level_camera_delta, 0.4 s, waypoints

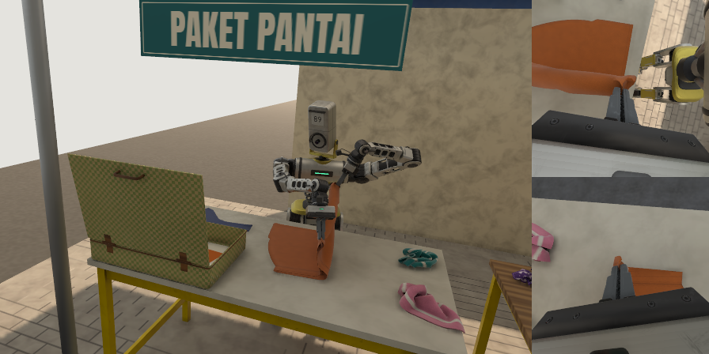R 258 631 1355, 4 82 -57, -100 0 -6, 3. L 389 519 1736, -40 91 14, 31 -1 95, 3. Base. Camera 808, 2 28 96, 100 -6 0

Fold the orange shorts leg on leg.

R480510505500507500498 L460520520500501500498 B500500500
